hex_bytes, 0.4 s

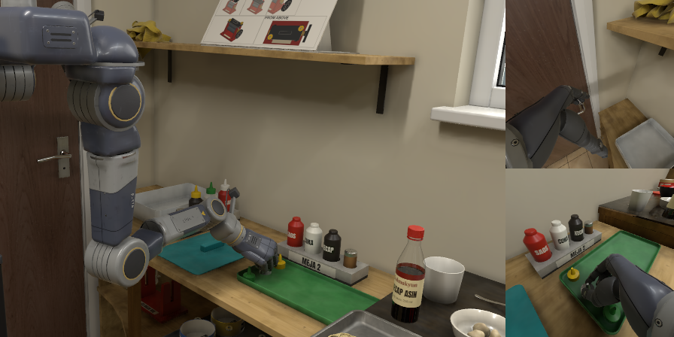R 60 568 1220, 17 82 55, 95 0 -30, 0, tips 15 36 124, 16 58 126, 6 43 74, -10 40 66, -21 39 59. L -495 140 1575, 37 88 30, 63 0 -78, 96, tips 15 12 123, 21 -106 124, 4 -106 125, -13 -107 122, -28 -104 102. Base. Camera 602, 1 25 97, 100 -5 0

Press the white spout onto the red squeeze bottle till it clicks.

800800800800800800FFF81185F7D380C7A27D58017FF7D38007FF7DD8058007E2800800800800800800000800800800800800800800800800800800800800800800800800800
